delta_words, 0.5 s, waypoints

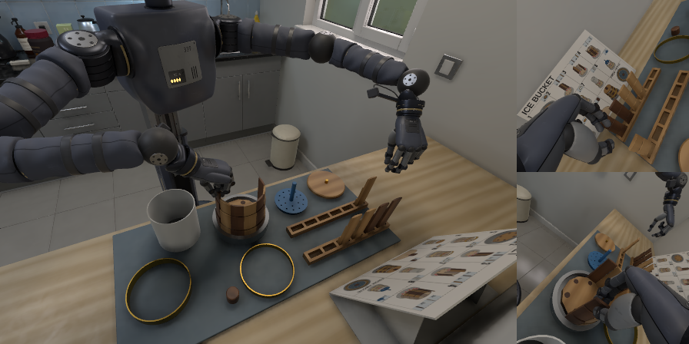R -87 474 441, 3 100 2, 89 -4 45, 3, tips 15 38 124, 24 56 126, 6 55 126, -10 43 56, -22 42 51. L 396 429 527, 0 100 0, 8 0 100, 18, tips 15 -30 125, 24 -64 126, 6 -63 125, -10 -40 66, -21 -39 59. Base. Camera 1530, 3 67 74, 100 -5 0

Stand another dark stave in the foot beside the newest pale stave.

R down 15 ccw 1 tipright 1 close 3t501509497i499494498m500496498r500500500l501499501 L right 0 open 1t500500500i500500500m500500500r500500500l501500499 B500500500
